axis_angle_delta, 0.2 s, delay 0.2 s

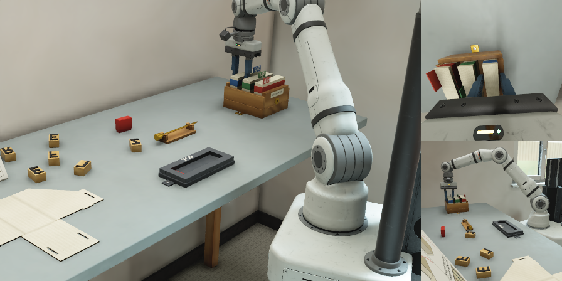R 457 -494 99, 0 0 -100, 94 -34 0, 37. Camera -70 1293 643, 30 -87 -38, -94 -34 4

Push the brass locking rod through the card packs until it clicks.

position: 0.0 0.0 0.7; rotation: -0.45 0.87 0.19 0.2; gripper: 4.4
